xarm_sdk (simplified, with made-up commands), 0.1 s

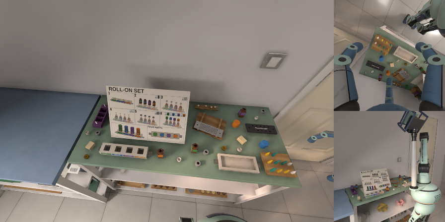R 272 -295 1098, 0 0 -100, 2 100 0, 128, tips 0 -72 147, 62 36 147, -62 36 147. Base. Camera 44 219 1562, 62 7 -78, 11 -99 0
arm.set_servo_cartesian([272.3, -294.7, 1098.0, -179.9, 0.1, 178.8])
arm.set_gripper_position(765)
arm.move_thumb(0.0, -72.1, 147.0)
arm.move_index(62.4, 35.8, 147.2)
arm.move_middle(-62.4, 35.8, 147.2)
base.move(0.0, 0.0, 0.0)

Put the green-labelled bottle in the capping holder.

arm.set_servo_cartesian([279.4, -267.7, 1086.0, -179.9, 0.1, 177.3])
arm.set_gripper_position(681)
arm.move_thumb(0.0, -65.1, 146.0)
arm.move_index(53.4, 30.8, 146.2)
arm.move_middle(-53.4, 30.8, 146.2)
base.move(-0.1, 0.0, 0.0)
